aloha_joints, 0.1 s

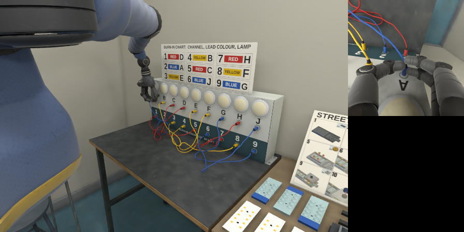R joints 94 -8 -121 36 -71 18 70, 1044 68 164, 15 -8 -99, 38 93 -2, 0, tips 0 -13 159, 15 5 159, -15 12 161. Torso joints 776. Base. Camera -148 -495 511, 89 31 -33, 32 -95 -1
[1.643, -0.141, -2.110, 0.632, -1.236, 0.312, 1.228, 0.00, 0.000, -0.013, 0.159, 0.015, 0.005, 0.159, -0.015, 0.012, 0.161, 0.776, 0.000, 0.000, 0.000]

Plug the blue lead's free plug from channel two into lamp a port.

[1.662, -0.100, -2.096, 0.760, -1.201, 0.198, 1.284, 0.00, 0.000, 0.000, 0.151, 0.015, -0.001, 0.154, -0.015, 0.000, 0.155, 0.776, 0.000, 0.000, 0.001]
